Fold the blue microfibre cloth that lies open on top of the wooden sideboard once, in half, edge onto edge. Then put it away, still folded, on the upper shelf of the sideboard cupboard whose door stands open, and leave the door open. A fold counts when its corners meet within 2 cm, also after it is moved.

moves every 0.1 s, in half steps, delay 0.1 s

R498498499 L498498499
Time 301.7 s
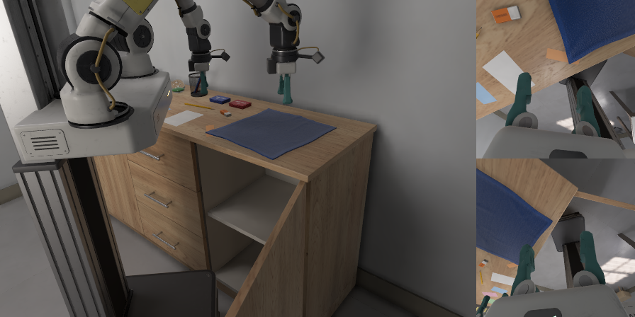C527 R521573486500600500506500400072e463482449 L459585561500600500505500400072e431466532

R498500499500498500500 L505500496
R497504501500496500496 L515502495501496498496
R496512502501494498500 L534506491502492497500
R494520506501490498495 L554512487502490497493
R492526509501486498500 L573516483502486494500
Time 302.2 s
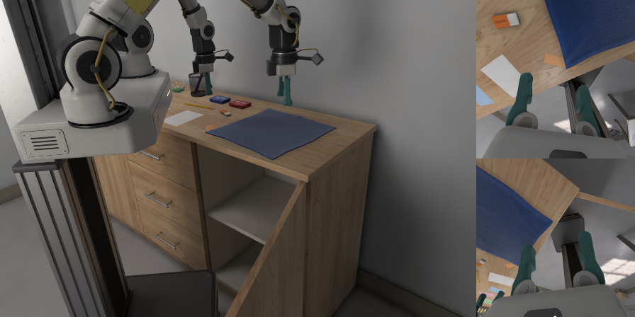C527 R521574487500600500509500400065e464482449 L465587560501600501509501400065e433467533

R491530511500482500496 L588520483503484492496
R491532511501482498500 L596520482503482492500
R491534511501482498496 L596520482504482493497
R491534511503482499500 L597520480505482492500
R491534511503482499497 L594520481504482491496
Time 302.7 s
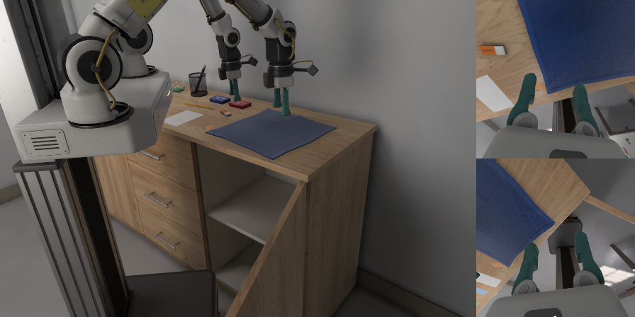C527 R519584490501600501526501403057e467486452 L491593556506600504526503403058e451474534

R491532511501482498500 L596520482504480491500
R491532511501480498496 L597522480504480491496
R491532511501480498500 L597522480504482491500
R491534511501482498497 L596520482504482491497
R491534511501482498500 L596520482503482492500
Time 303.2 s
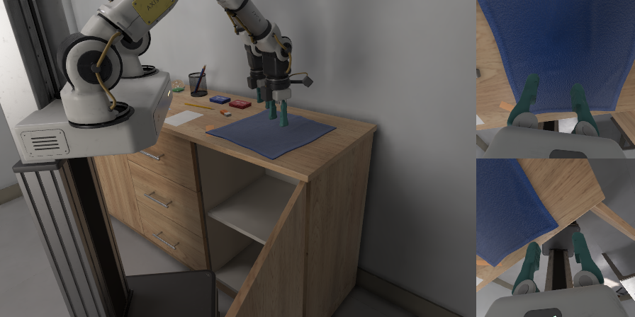C527 R517593493502600502541501409047e469490454 L514599551511599508540503409047e463483530

R491534511501482498496 L596520482503482492496
R491532511501482498500 L596520482505482492500
R491532511501482498496 L596518482505482492497
R491534511503482499500 L596518482504482491500
R491534513503482499500 L596520482504480491497
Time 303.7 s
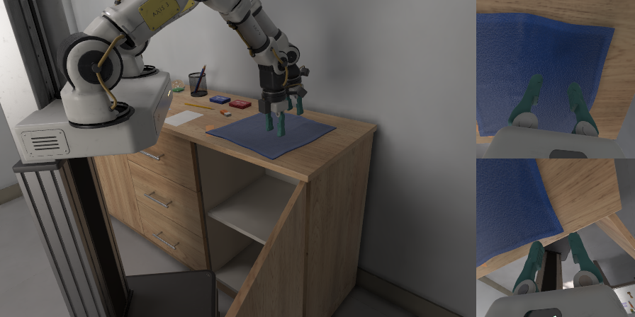C527 R515603497502600503557502418039e472497457 L542605546515598514557503418040e478502522

R491530511501482498500 L589520484504482491500
R490526508501484498497 L581516486503484492500
R493520507501488498500 L562510490503488492500
R495514504500492500500 L539506492503492495500
L520502494
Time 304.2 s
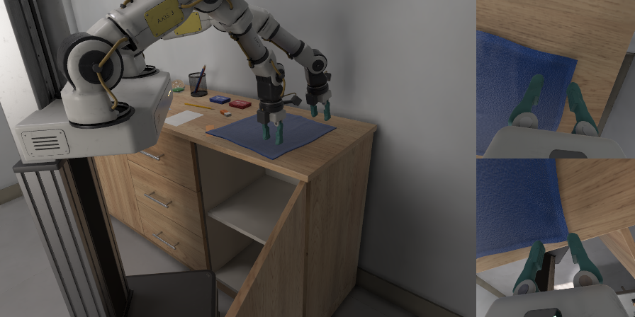C527 R514610499502600504566502425036e473501458 L560610543518597518566502425037e483518519

R497500498
hold
hold
R498498499
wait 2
R497496498 L497496498
hold
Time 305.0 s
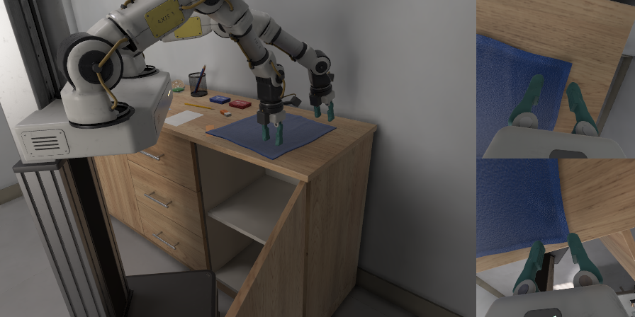C527 R514610500502600504567502426036e473501459 L562610543519596519567502426037e484522518

L497496498
L497496498
hold
R498502499501498498500 L497500498
R498514499 L498512499
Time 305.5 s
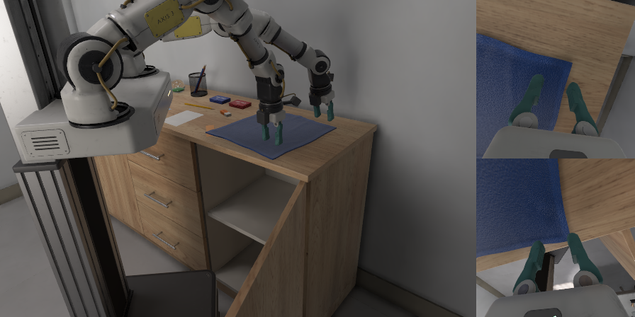C527 R513610500502600504567502426036e473501458 L561610543519596519567502426037e484522518

R498526499500498500500 L499526497498498499500
R499532497500498500500 L499532497
R499530497 L499530497
R498524499501498498500 L499524497
R498518499 L499518497499498497500
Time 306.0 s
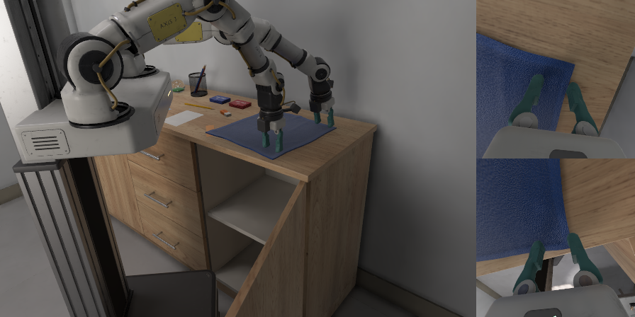C527 R514616500502600504568502427036e475506460 L562616543519596518568501426037e484528519

R499512497 L498510499
R499506497 L498504499500500500500
R498502499 L497502501
R498504499 L497504501
hold
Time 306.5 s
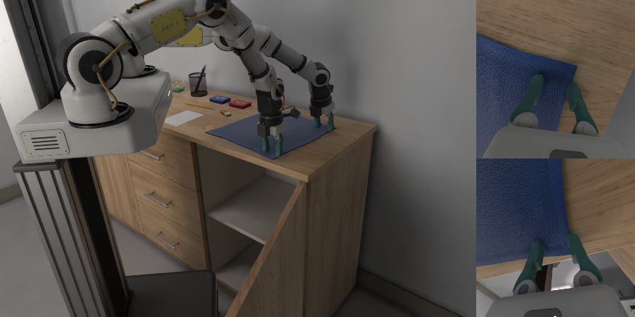C527 R514620500503600505569501427036e475509460 L562619543519596518568500427037e484532519

R498502499500500500490 L498502499500500500490
R499502497500500500490 L498502499500500500490
R499504497500502500490 L498504499500500500490
R499504497500502500490 L498504499500502500500
R498504499500502500490 L498504499500502500490
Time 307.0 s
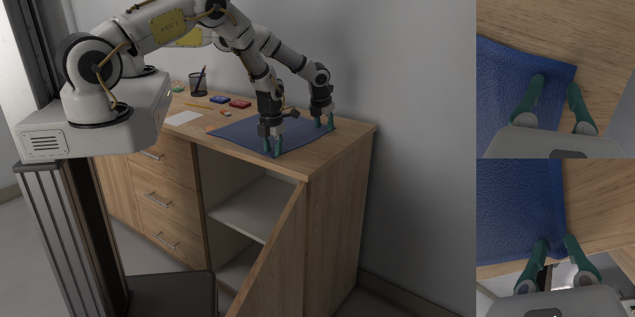C527 R514620500503600505568501427026e475509461 L562619543519596518568500427030e484532520

R498504499500502500490 L498504499500502500490
R499504497499502502490 L498504499500502500490
R499504497499502502491 L498504499500502500490
R499502497500502500492 L498504499502502501500
R499502497500502500497 L498504499502502501490
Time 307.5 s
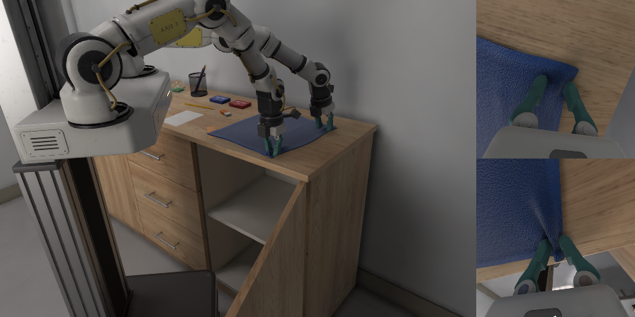C527 R514620500503600504567501426008e475509461 L562620543519596518567501426018e484533520

R499504497 L498502496500502500491
R499504497500502500500 L497502498500502500492
L498502499
R498504496500502500500 L498504499500502500500
R499504497500502500490
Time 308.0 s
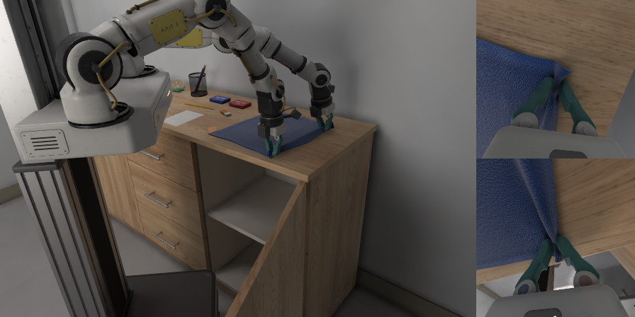C527 R514620500503600504566501425005e475509461 L562620543519596518566501425006e484533520

hold
hold
R498492496 L498492499500500500497
R497478498 L498480499
R493456503502500501500 L493458503500498500500
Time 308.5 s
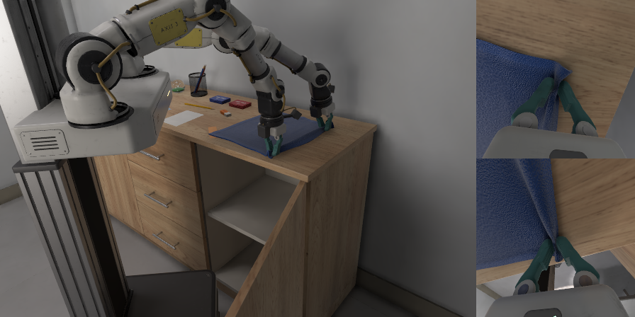C527 R514620499503600505566502425004e475509461 L562619543519596518565501424006e484533520

R483438511502498501500 L483436511
R472424520 L473422523502498501500
R464420534499498502500 L464418534
R454426544 L453424546
R446438553501500503500 L447434556
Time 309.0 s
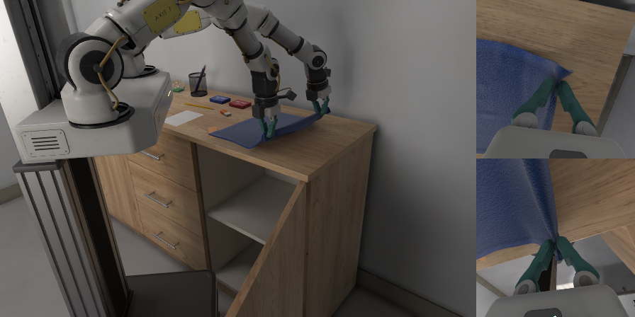C527 R509604504502600505566503425004e470497459 L558604547519596519566502425004e482514520

R439454560 L439452563502498501500
R437472564502500501500 L434470567
R437498564502500501500 L433494569
R437518564503498502500 L436516568501500503500
R439538560 L439536563
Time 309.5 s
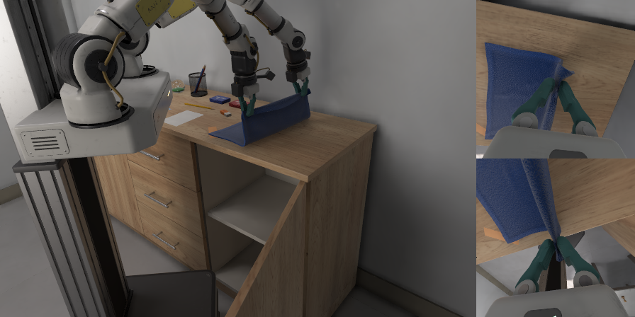C527 R494594520501600506566504425004e461492465 L543594563519596519567502425004e475498527

R442548555 L443548558503500502500
R449556548 L448554550
R456558541502500501500 L456556541
R465554532 L466550533
R473546523 L474542526
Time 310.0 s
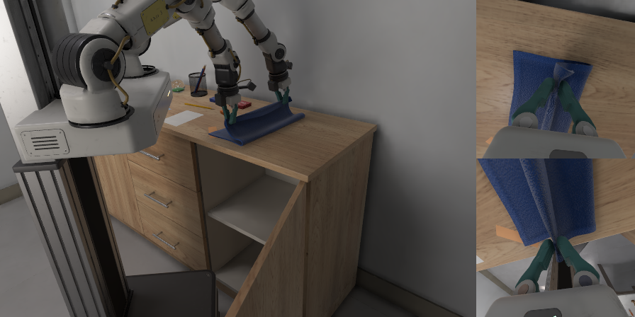C527 R479609535499600507567505426004e456506478 L528609579517596520566504425004e474503538

R481534514503500499500 L481530518
R487522508 L486518510
R493508503 L495506504
hold
L498498499500498500500
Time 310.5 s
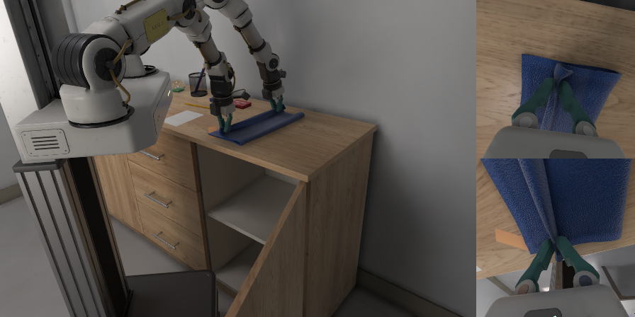C527 R476615539500600508566506426004e455510480 L525615583517596520566504425004e474506541

hold
hold
R496500499 L497498501
R493500503 L493498503
R488500507 L491498506
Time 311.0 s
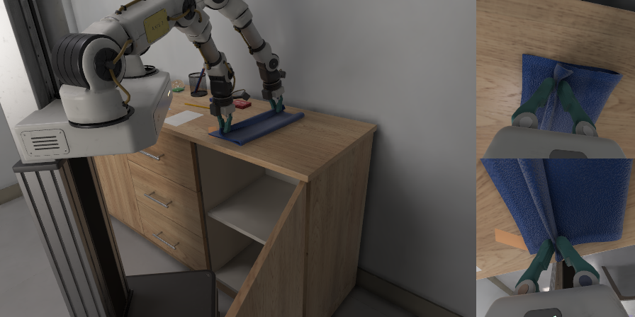C527 R476615539499600508566506426004e455510480 L525615583517596520567504426004e474506541

R486500510500500500510 L488498507502500501510
R486500510502500501509 L487498508502500501509
R487500508502500501523 L489498510502500501522
R488498507502500501500 L491496506
R491496506503500502523 L492496504503500502522
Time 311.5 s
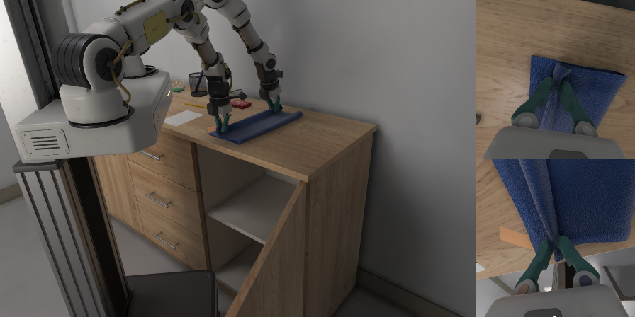C527 R473616542499600508566507426012e454512482 L522615586516596521567505426013e473505543

R494494506505500503500 L492494504505500503500
R493492503505500503511 L492492504505500503500
R490488508506500506500 L490488508507500504500
R488482511507500507504 L486482510507500507507
R490470508507500504500 L490470508506500506500
